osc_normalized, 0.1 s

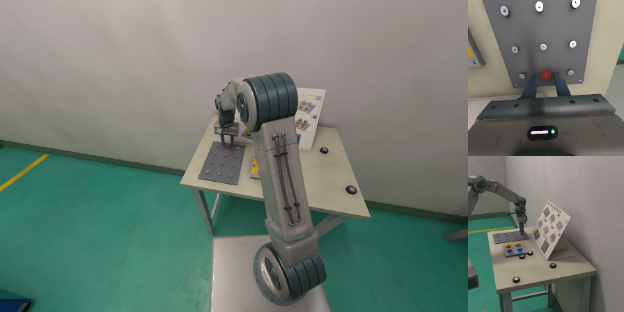R 580 156 37, 0 -1 -100, 23 97 -1, 34. Base. Camera 3 147 582, 67 -3 -74, -4 -100 0

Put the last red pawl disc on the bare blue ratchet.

[0.001, 0.001, -0.017, 0.000, 0.000, 0.000, 0.38, 0.000, 0.000, 0.000]
